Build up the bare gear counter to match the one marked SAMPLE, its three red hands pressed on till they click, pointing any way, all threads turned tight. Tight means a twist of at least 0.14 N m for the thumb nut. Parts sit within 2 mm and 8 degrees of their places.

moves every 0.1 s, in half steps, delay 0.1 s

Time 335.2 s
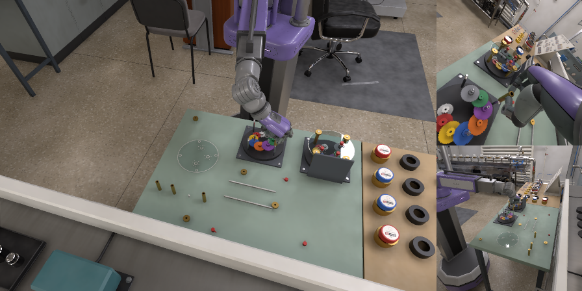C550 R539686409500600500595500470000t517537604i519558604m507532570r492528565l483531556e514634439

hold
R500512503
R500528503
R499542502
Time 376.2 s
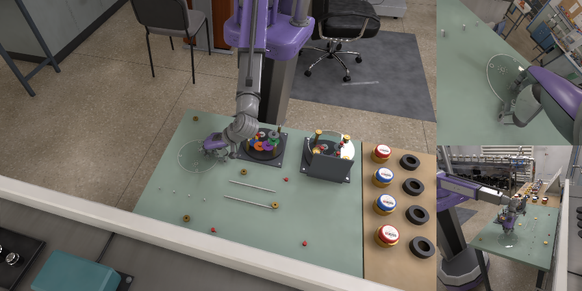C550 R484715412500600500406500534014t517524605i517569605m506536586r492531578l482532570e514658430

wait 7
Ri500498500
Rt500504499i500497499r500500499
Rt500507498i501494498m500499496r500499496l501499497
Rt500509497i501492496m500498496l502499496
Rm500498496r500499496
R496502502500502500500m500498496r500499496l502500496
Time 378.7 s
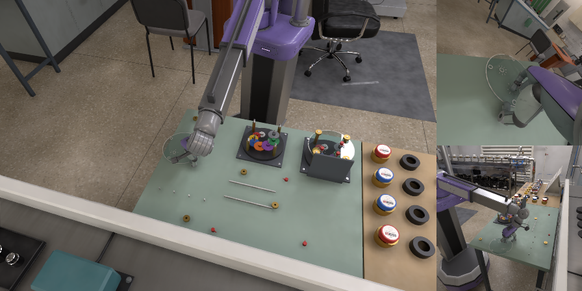C550 R460715413500600500464500593010t517525605i518568605m507532570r492528565l483531557e481659412

R464502511500530500500
R479502508500516500500
hold
hold
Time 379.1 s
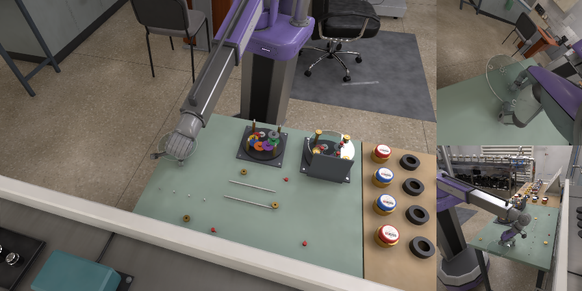C550 R452715415500600501487499599010t517525605i518568605m507533570r492529564l483531557e469659410

R497502503498500499500
hold
R499498502500500500500
hold
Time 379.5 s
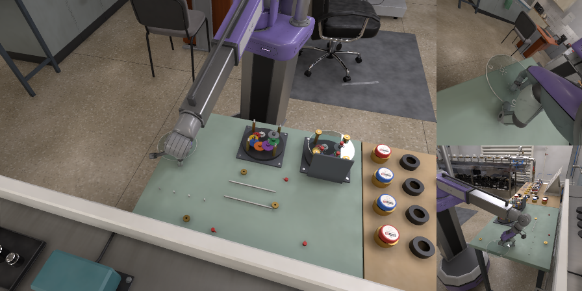C550 R452715415500600500488500599011t517525605i518568605m507533570r492529564l483531557e469659410

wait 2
Rt500506497i501493497
Rt500503499i501497499
Rt500499500i500501500r500500501
Rr500500499
Rt500498500i500501500r500500499
Ri500502500r500500499
Rt499497500i499503500
Ri499504500
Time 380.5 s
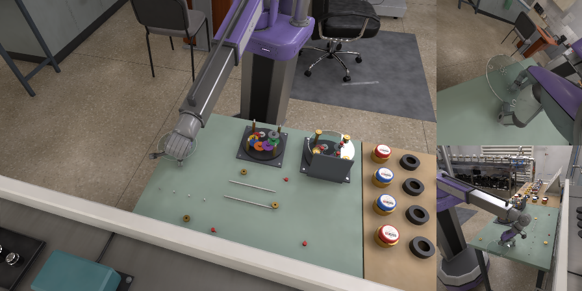C550 R452715415500600501487499599013t517523605i518569605m507533570r493529564l483531557e469659410

Rt500499500m500500501r500500501
hold
R499500502
R497496503498500499500
R499490504
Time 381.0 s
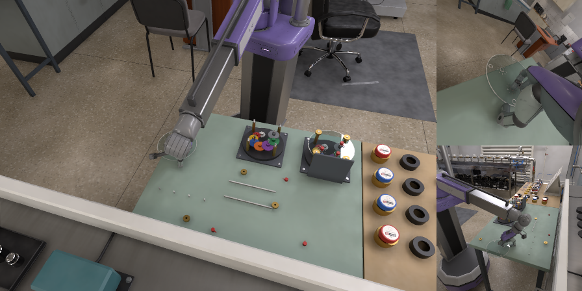C550 R452715415500600501487499599016t517521605i517573605m507533570r493529565l483531557e469659410

R500476503
R500464503m500501505r499500503l500500502
R499458502t500501499m500502509r499501505l500500508
R500458503m499502509r499501505l500500506
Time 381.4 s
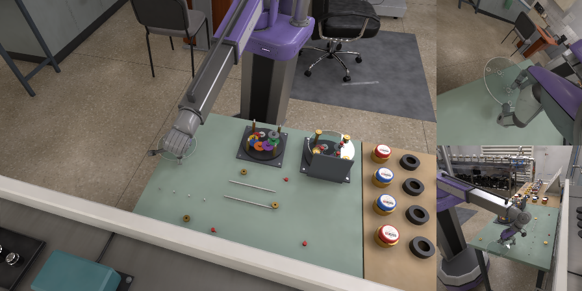C550 R452710415500600500487500599016t517521605i517573605m507533573r492529567l483531558e469656411

R500470503m499502508l500501508
R500484503m499502507r500501503l499501505
Rm500501505r500501503l499502504
Rm500501504r500501503l500501502
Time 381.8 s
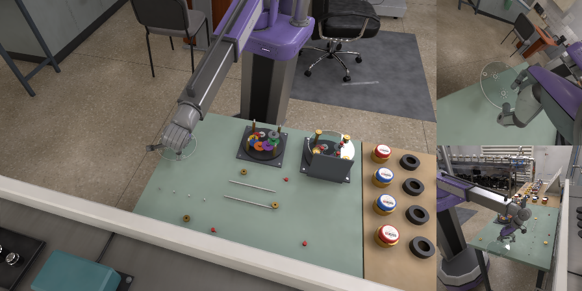C550 R452705415500600500487500599017t517522604i517573605m506535583r492530573l482532566e469651411

Rr500501503l500501502
Ri500500501m500501502
Rt500497504i500506507m499504508
Rt501487513i500516513m498520526
Rt500476517i505526513m498541535r500500501l501500501
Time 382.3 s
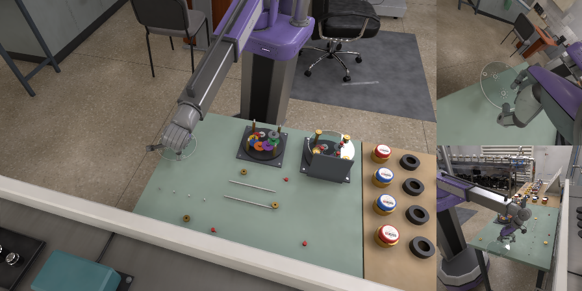C550 R452705415500600500487500599021t517521607i517576609m506538591r492531576l481533568e469651411

Rt496473512i504524506m501559527l501500502
Rt498480505i505511501m502550512
Ri504505499m502531502
Rt501496500m501512499l500500501
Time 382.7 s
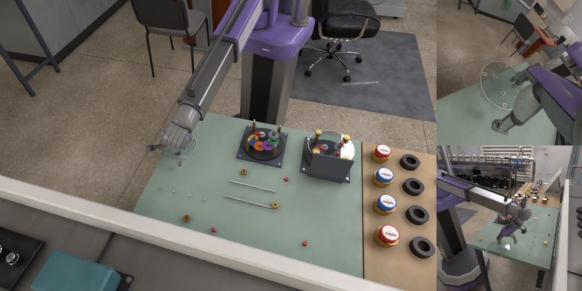C550 R452705415500600500487500599092t515493622i521601620m506598624r492531578l482533570e469651411

Rt499498500
R500494503500498503500t499504500i500498501m500498500
R503480503501492508500t499508500i500495502m500493500
R507472504497482519500t500511500i500492502m500490500
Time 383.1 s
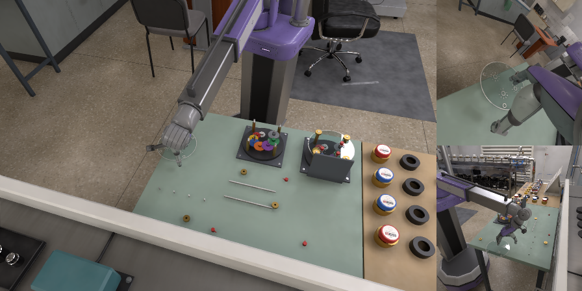C550 R452705415499600500487499599093t515492622i524602620m506603623r492532578l482533570e469651411

R512474508491468535500t500511500i500491503m500489500
R515484510483456546500t500511500i500490502m500489500
R517492515473450549500t500511500m500489500
R515496513469452542500t500510500i500492501m500489500
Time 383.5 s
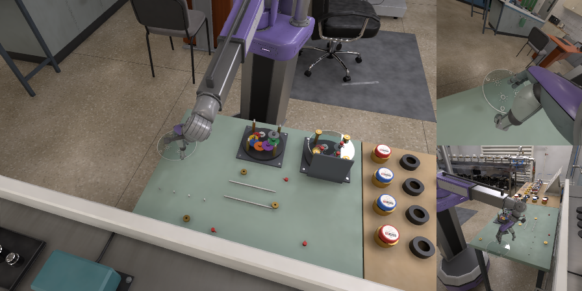C550 R453701416476597490464501593069t515506622i524591622m506590623r492532578l482533570e483648418

R509498511472466529500i500491501m500489500
R506498505481480515500t500505500i500489500m500489500
Rt500505500i500490500m500489500
Rt500505500i500493500
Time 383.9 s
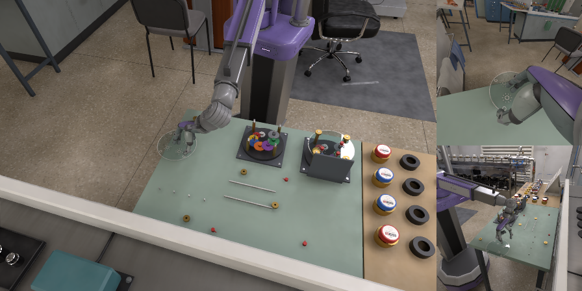C550 R455700416465588469444507583048t515515622i524579623m506576623r492532578l482533570e497651434

Rt500506500i500493500m500494500
Rt500507500i500493500m500496500
Rt500507500i500493500
Rt500504500 B501496500
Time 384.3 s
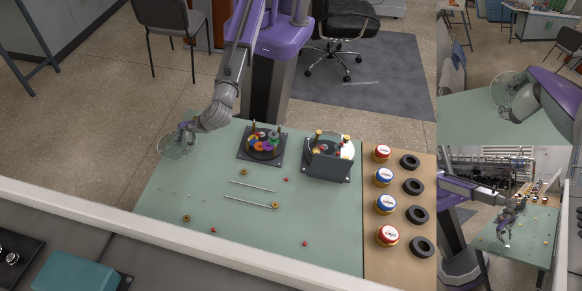C550 R455700416465588468444507583032t515522622i524571623m506568623r492532578l482533570e497651435

Rt500505500 B503485500
Rt500504499i500497499m500497499 B505469500
Rt500503500i500499500m500499500 B507455499
B508446499
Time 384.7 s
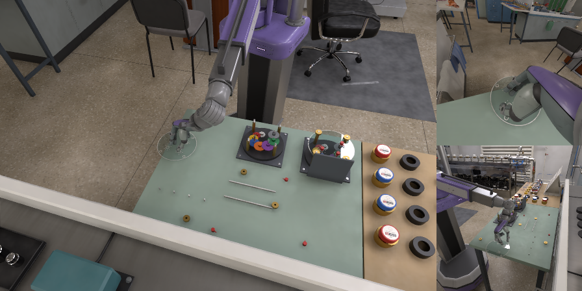C550 R447700420465588468444507583023t515528622i524566623m506566623r492532578l482533570e491651437

Ri500501500m500501500 B510441499
B510440500
B509445500
B507453500
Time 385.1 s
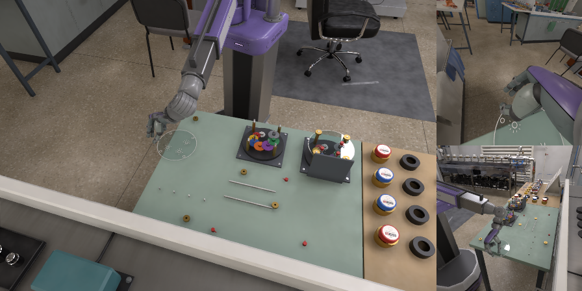C550 R424700430465588468444508583024t515528622i524567623m506567623r492532578l482533570e469651447

B505466499
B503481499
hold
hold
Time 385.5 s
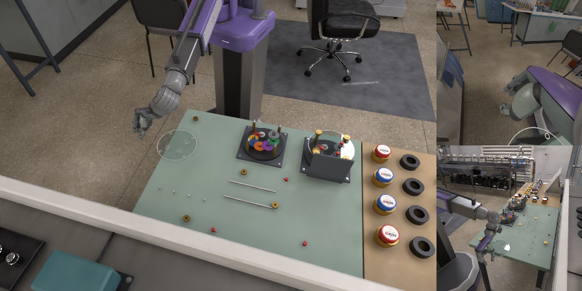C550 R412700435465588468445508583024t515528622i524567623m506567623r492532578l482533570e456651453

hold
hold
R497496503
R499488502
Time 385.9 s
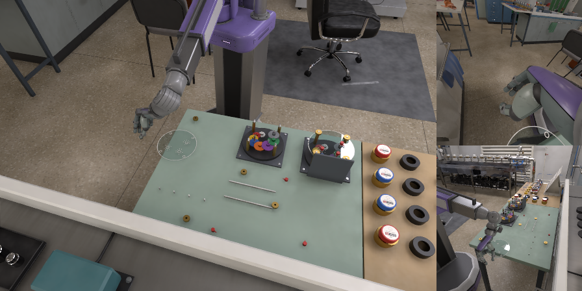C550 R413700435465588468445508583024t515528622i524567623m506567623r492532578l482533570e456651453

R500478500497498500500
R500482497488488505500
R501492496475476510500
R500502497461462511500
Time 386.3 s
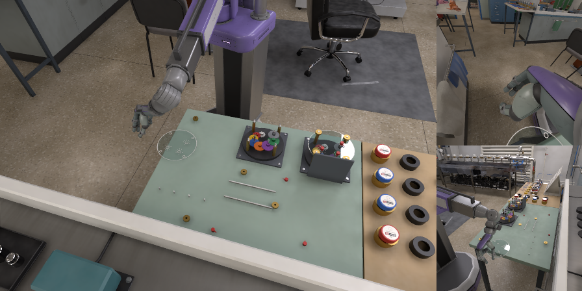C550 R413697434465586462440511580024t515528622i524567623m506567623r492532578l482533570e456648455

R498504499448452508500
R497504503440444495500
R498504506439444484500
R496500507449450479500
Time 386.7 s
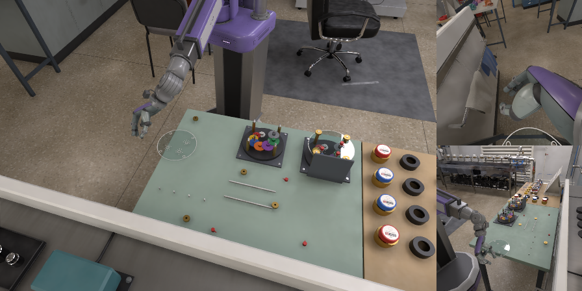C550 R414698431482566427419533549024t515528622i524567623m506567623r492532578l482533570e456652476

R493500508462460477500
R493500508469464475500
R491500508473466473500
R491500508478466470500
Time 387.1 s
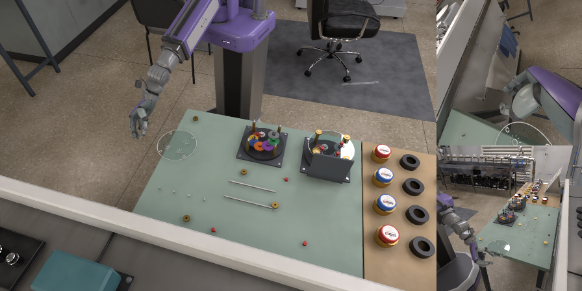C550 R414698432514544412418555514024t515528622i524567623m506567623r492532578l482533570e445655493

R493502508482464466500
R495500506482462463500
R498500506487452451500
R500502506495442439500
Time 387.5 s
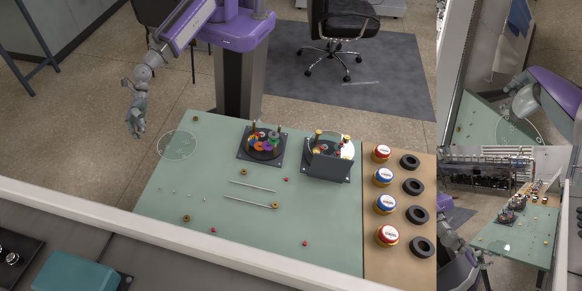C550 R414698433544527414433573489024t515528622i524567623m506567623r492532578l482533570e431658499

R505514507508434433500
R508530509521432433500
R511554512536432441500
R514574512544436450500
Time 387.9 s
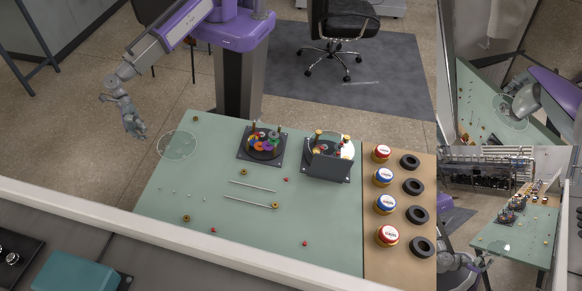C550 R417702435582504443480595477024t515528622i524567623m506567623r492532578l482533570e404665492

R515570510539450465500
R512548508526466480500
R508524507512482492500
hold
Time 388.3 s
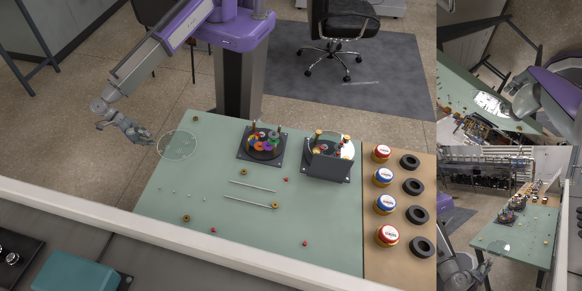C550 R420713438595495469505600497024t515528622i524567623m506567623r492532578l482533570e390678475

R500500503503498500500
hold
hold
R506498500
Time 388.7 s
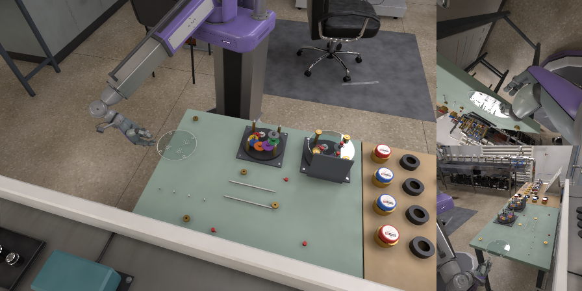C550 R421714438595495471505600499024t515528622i524567623m506567623r492532578l482533570e389680473

R511498499
R522498496
R534498492
R540498490499502502500
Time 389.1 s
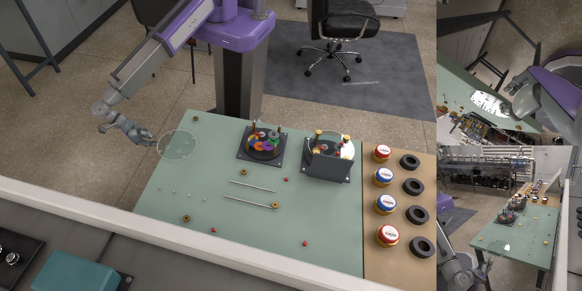C550 R424714437595495471505600499024t515528622i524567623m506567623r492532578l482533570e391680473

R539498492
R528498495
R518498497
hold
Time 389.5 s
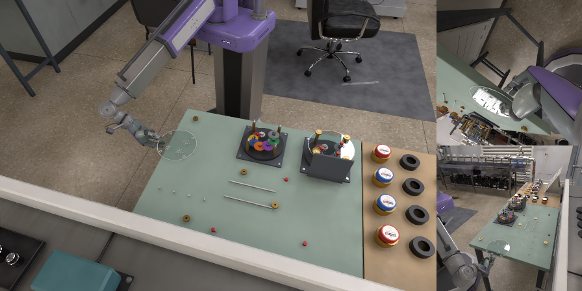C550 R430714435595495470504600498024t515528622i524567623m506567623r492532578l482533570e398679472

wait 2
Rt500503500i500499500m500499500
Rt500506500i500496500m500495500
hold
Rt500506500i500495500m500495500
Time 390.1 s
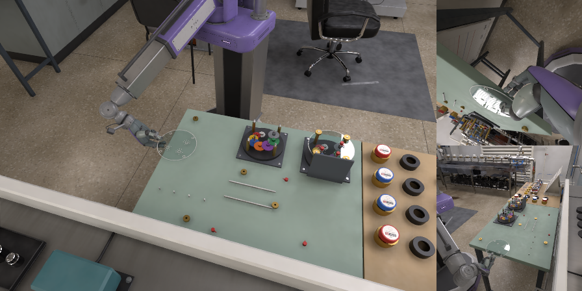C550 R431714435595495470504600498020t515531622i524566623m506565623r492532578l482533570e398679472

Rt500505499i500495499m500495500
Rm500495500
Rt499504500i500497499m500495500
Ri500499500m500495500
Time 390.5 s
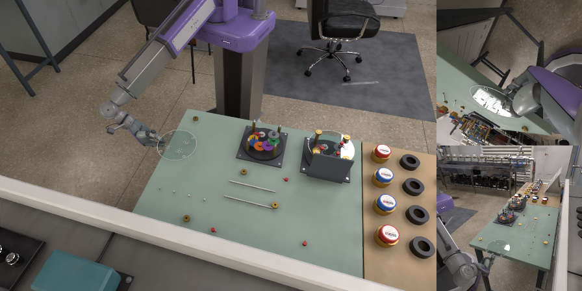C550 R431714435595495470504600498007t516537622i524559622m506559623r492532578l482533570e399679472

R502498501t500503500i500501500m500495500
Rt500501500m500499500
Rt500500499i500499500m500500499
Ri500501500
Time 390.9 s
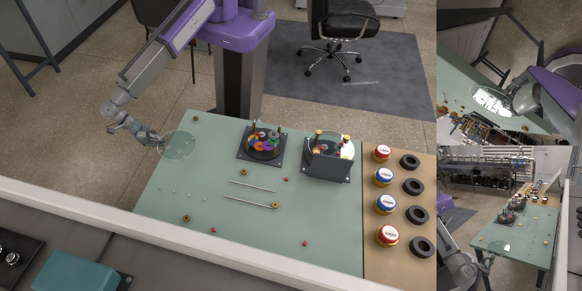C550 R431714435595495470504600498004t515539622i524559622m506555624r492532578l482533570e399679472

hold
Ri500499500
Rt500499500i500496499
Ri500495499
Ri500496499
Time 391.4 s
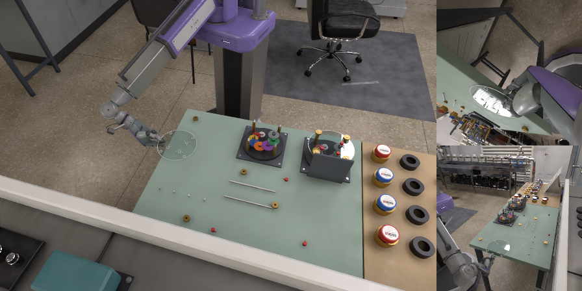C550 R431714435595495470504600498004t515538622i524558622m506556623r492532578l482533570e399679472

Ri500497499
Rt500501500i499500500
Rt501509497i499496499m500496498r500499498l501500499
Rt502517493i498492497m499492496r500499496l501499496
Rt503521490i498489496m499489495
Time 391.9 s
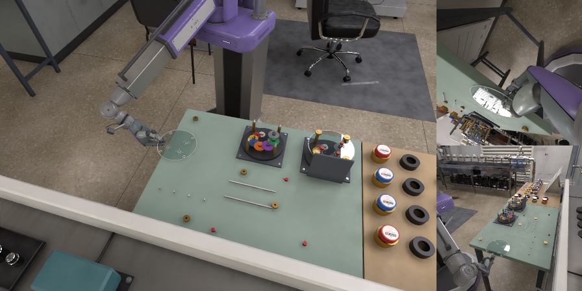C550 R431714435595495470504600498002t515539621i523555621m506556622r492531578l482532570e399679472

R499498502500500497500t503519491r500499496l501499496
R499498502498500493500r500499496l502500496
R500496503496500489500r500499496
R502492501495500485500r500499496l501500496
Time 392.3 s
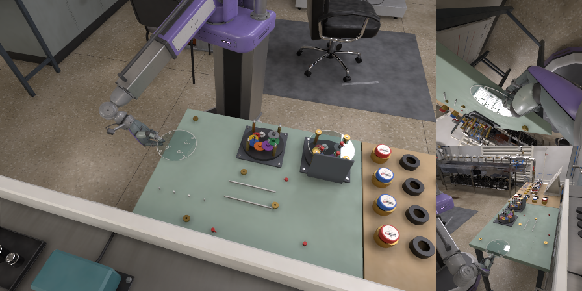C550 R431714435595493470506600498000t515540621i524554621m507554622r492530573l483531565e398680472

R502488501495500482500r500499496l500499496
R500480500495500482500
R499474502495500485500r500499496l500500497
R500474503495500490500t502520491r500499496
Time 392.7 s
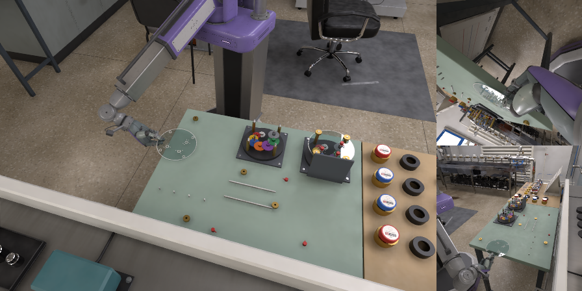C550 R431712435594482470517598495000t515540621i524554621m507554622r492529569l483531560e396683472

R500472503
R503454503r500500497l501500499
R507432501
R527414500
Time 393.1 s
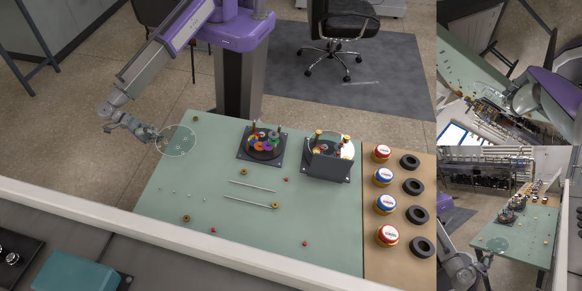C550 R431705435593478471521598493000t515539621i524554621m507554622r492528566l483531557e396680473

R547404498
R574414498
R592434498
R607460496
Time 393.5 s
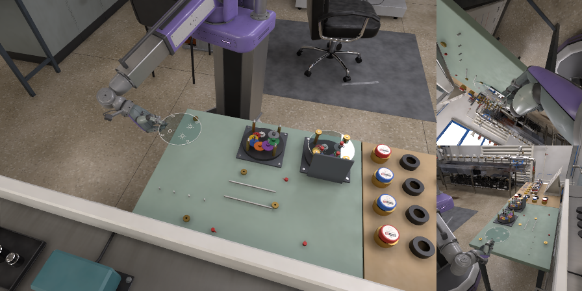C550 R440688435593478470521598493000t515539622i524554621m507554622r492528565l484531557e404664473

R610480496500500497500
R613492495
R613498495
R613500495498500499500
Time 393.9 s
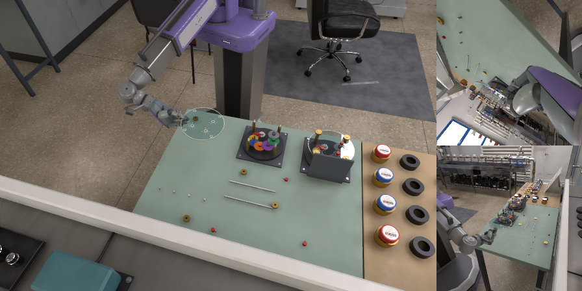C550 R462683433593477470522597493000t515539622i524554621m507554622r492528565l484531557e424660474

R613500495
R613500495
R613500495500500497500
R612500497
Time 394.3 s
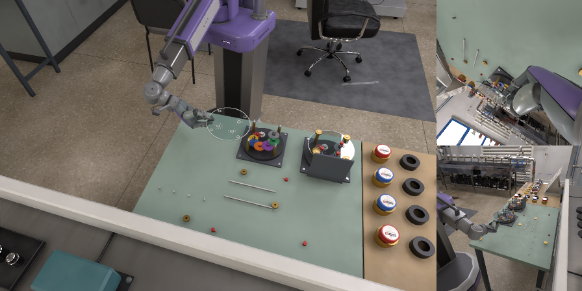C550 R485683432593477471522597493000t515539622i524554621m507554622r492528565l484531557e443659474

R609504497
R596518497
R581530496
R554530499
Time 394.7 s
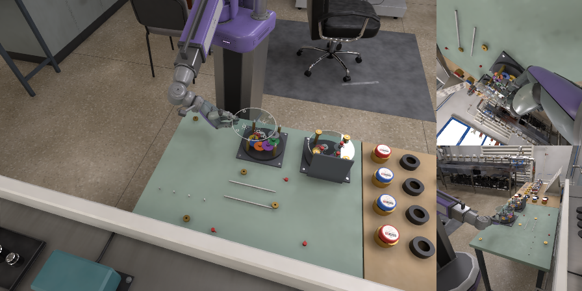C550 R506684431593476471523597493000t515539622i524554621m507554622r492528565l484531557e461661474

R531524501t502521490i498491497m499492496r499501498
R513512501
R503504500
hold
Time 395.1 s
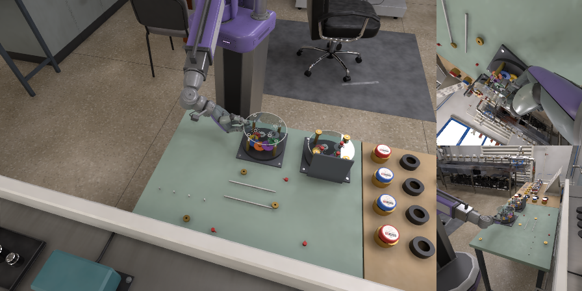C550 R515689431593476471523597493000t515539622i524553621m506554622r492529564l483531557e468665474

hold
hold
R499500502498498496500
R497504500497498492500
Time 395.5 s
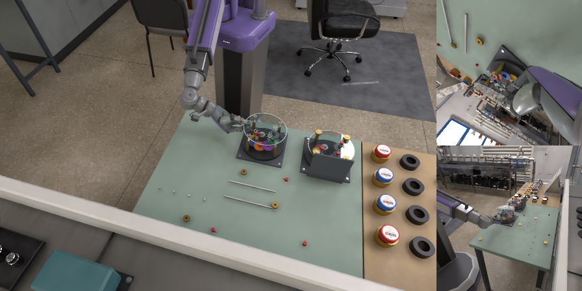C550 R514689431593476471523597493000t515539622i524553621m506554622r492529564l483531556e468665474

R496508502497498492500
R497512503
R500510503
R500510500
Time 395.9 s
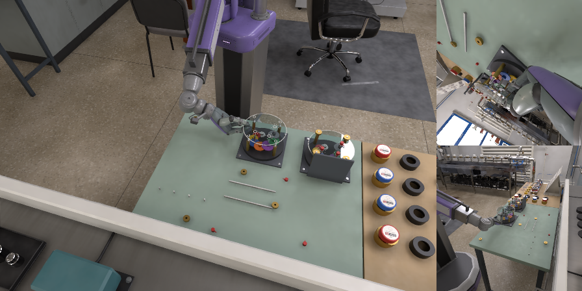C550 R514691431592472472527596492000t515539622i524553621m506554622r492529564l483531556e467668473

R499510502
R499510502
R500510503
R500510503
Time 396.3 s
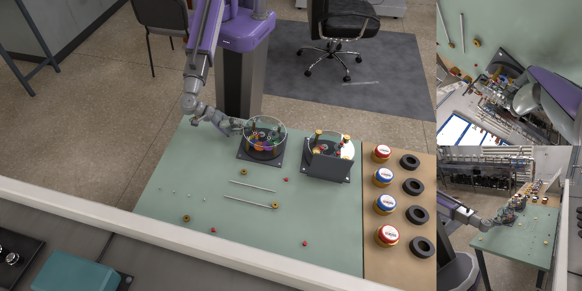C550 R514693431592472472527596492000t515539622i524553621m506554622r492529564l483531556e467670473

R499512502
R499510502
R499508502
R499506502
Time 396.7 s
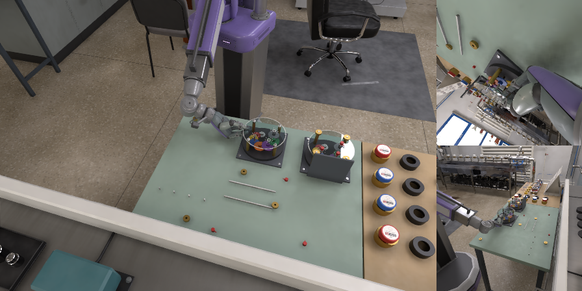C550 R514696431592472472527596492000t515539622i524553621m506554622r492529564l483531556e467673473

R499504502
hold
hold
R500496503502500507500t502518492i498494498m499494497
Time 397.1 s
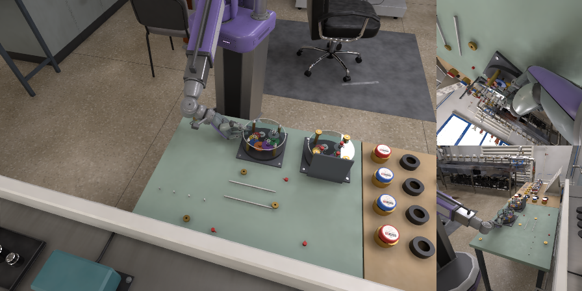C550 R514697431592472472527596492000t515539622i524553621m506554622r492529564l483531556e467674473

R499496502504500514500t501507497i499498499m500498499r500500499l500500501
R499494502505500515500t500499500i501500500m500501500r500499500l500500501
R496494502504500514500i501500500r499500500l501500500
R497496503503500508500t500499500i500501500m500501500r500500499l501500500
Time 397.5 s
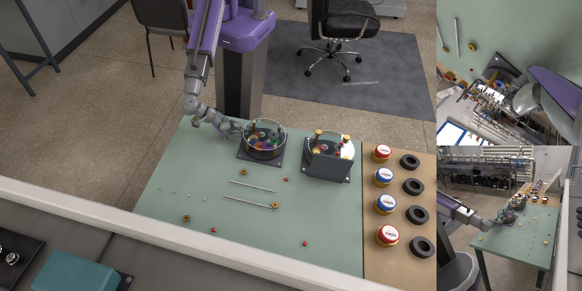C550 R514697431594479472520598494001t515538622i523554621m506555622r492528565l483531557e468670473

R495496503502500504500m500501500r500501500
R488498505t500498500i500503501m500503500
R479498508t500494500i500508502m500506500r500500503l500500502
R468498512t500495500i500510502m500507500r500500505l499500505
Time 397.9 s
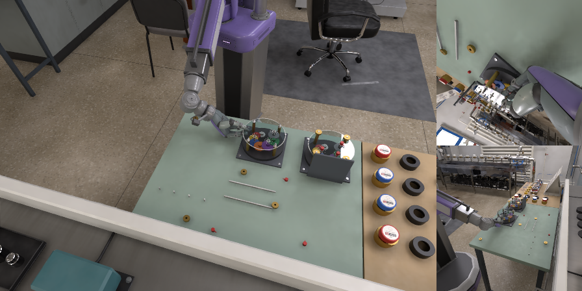C550 R513697431594483471516599496004t515537622i524556621m506556622r492529565l483531556e467668473

R461498514i500506501m500505501r499502509l499501510
R461498514l500500506
R468496512i500499500r500501504l500501505
R482482508r500501503
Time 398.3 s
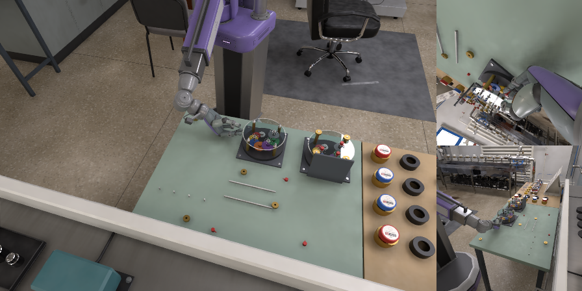C550 R506697433594483471516599496017t515532622i524564623m506563623r491530574l482531564e462668475

R492466503r500501503l500501502
R499456502l500501505
R500458500
R500472503r500500501
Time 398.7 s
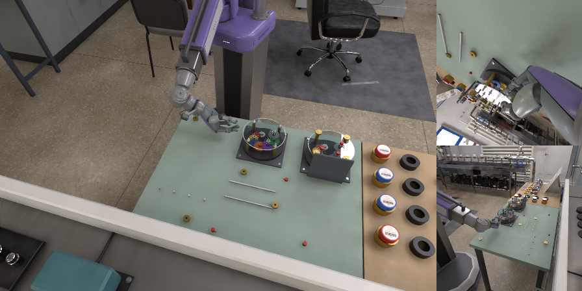C550 R504692434594484471516599496017t515532622i524563623m506563623r492531577l482532567e460663476

hold
hold
hold
Rt500499500i500502500
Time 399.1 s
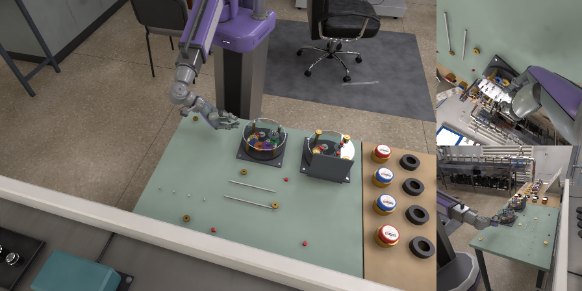C550 R504688434594483472516599496017t515532622i524563623m506563623r491532579l482532570e460661476

R499498502t500491502i499512501m499493495
Rt500476503i497526500m499483486
Rt500466501i494534496m499478476
R499498502t501468498i495528495m500483472
Rt500479497i497517496m500492483
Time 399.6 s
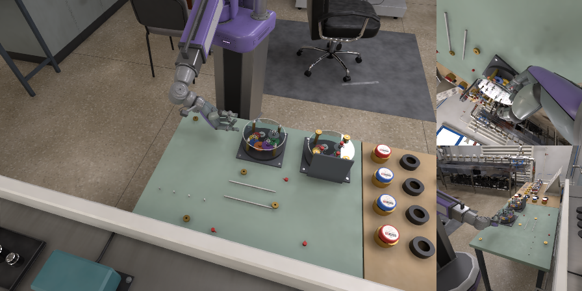C550 R504688434594483472516599496041t515511625i521587623m505547610r491532579l482532570e460661476

Rt500490498i497507498m501495491
Rm501497493
hold
R499492502t500503500i499497501
